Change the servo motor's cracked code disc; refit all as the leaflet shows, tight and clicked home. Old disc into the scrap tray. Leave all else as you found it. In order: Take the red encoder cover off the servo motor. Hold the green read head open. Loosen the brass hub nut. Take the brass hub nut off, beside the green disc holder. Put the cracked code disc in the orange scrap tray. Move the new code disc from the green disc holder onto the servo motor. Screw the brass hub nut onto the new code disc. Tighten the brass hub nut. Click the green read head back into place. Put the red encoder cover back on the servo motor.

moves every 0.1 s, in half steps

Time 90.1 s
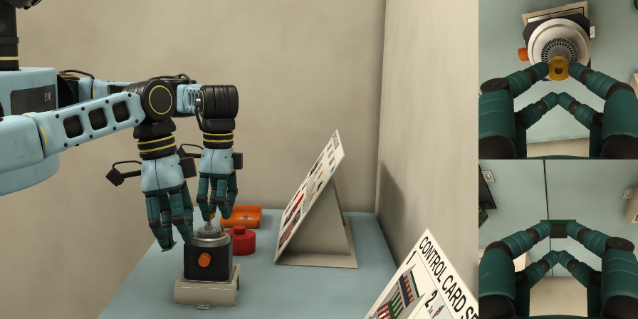C511 R470577492520598497510501600012t519487630i519515630m481505630r481495630e402536444 L484584551500600500528500596017t519517630i519484631m481494627r481506627e457533622

Ri496475487 L497514503
Ri496475487 L499514503
Ri496475487 L499514503
Ri496475487
Ri496475487
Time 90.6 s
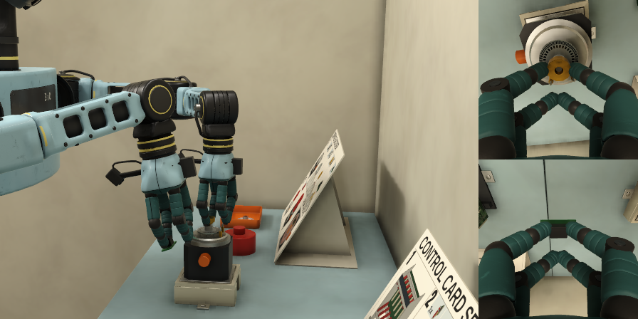C511 R470577492520598497510501600012t519487630i519515630m481505630r481495630e402536444 L484586551500600500528500596017t519517630i519484631m481494627r481506627e457534623

Ri496475487 L498498501
Ri496475487
Ri496475487
Ri496475487
Ri496475487
Ri496475487
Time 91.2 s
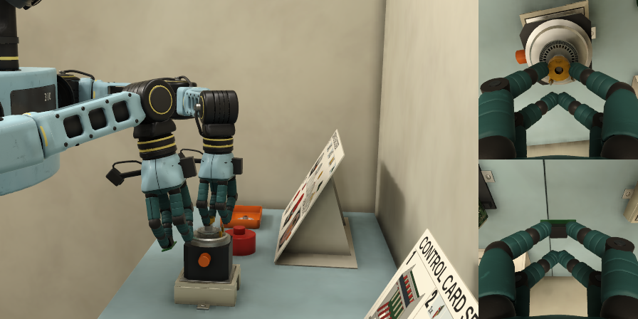C511 R470577492520598497510501600012t519487630i519515630m481505630r481495630e402536444 L484586551500600500528500596017t519517630i519484631m481494627r481506627e457534623

Ri496475487 L497500499500516500500t500486495i500523489m500511495r500489495
Ri496475487 L495500493500554500500i500524489
Ri496475487 L490500487500596500500
Ri496475487 L485500485500630500500m500511494r500489494
Ri496475487 L479500485500650500500
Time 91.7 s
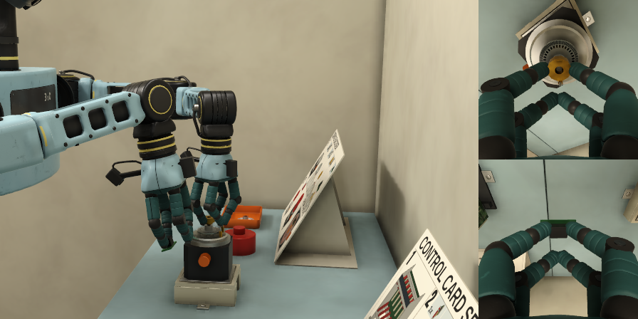C511 R470577492520598497510501600012t519487630i519515630m481505630r481495630e402536444 L483586549500600500571500570017t519517631i519484631m481494627r481506627e457534621

Ri496475487 L476500488500658500500
Ri496475487 L474500493500662500500
Ri496475487 L471500499500662500500
Ri496475487 L472500505499662498500
Ri496475487 L474500511498660501500
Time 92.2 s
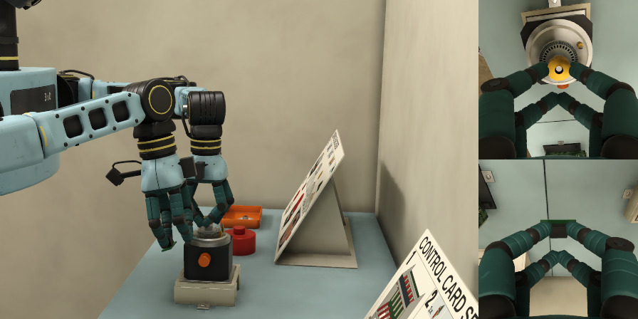C511 R470577492520598497510501600012t519487630i519515630m481505630r481495630e402536444 L478586548500600500594500467017t519517631i519484631m481494627r481506627e457534621

Ri496475487 L478500515498660501500
Ri496475487 L480500521500662500500
Ri496475487 L486500523500662500500
Ri496475487 L491500525500662500500
Ri496475487 L495500526500662500500
